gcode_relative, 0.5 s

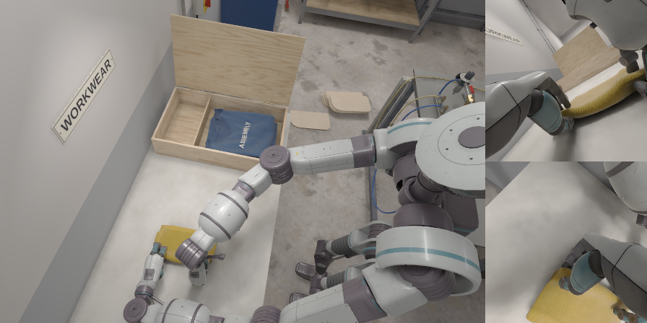R 620 249 888, 5 -60 -80, -8 79 -60, 19, tips 21 39 153, 30 78 155, 6 77 155. L 795 269 886, 15 -62 -77, -19 75 -63, 22, tips 21 -35 153, 30 -78 154, 5 -78 154. Base. Camera 459 533 2146, 10 -54 -84, -96 -28 6

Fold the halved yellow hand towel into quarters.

T1 G91 G1 X-6.1 Y-3.8 Z37.5 A8.7 B0.7 C-2.9 S26.8
T1 M100 (thumb) 0.5 -2.2 0.0
T1 M100 (index) 0.1 0.2 -0.4
T1 M100 (middle) -0.1 0.9 -0.3
T2 G91 G1 X15.0 Y-0.6 Z35.3 A3.4 B0.8 C3.3 S32.1
T2 M100 (thumb) 0.0 -0.7 -0.1
T2 M100 (index) 0.0 -3.4 0.0
T2 M100 (middle) 0.0 -3.1 -0.1
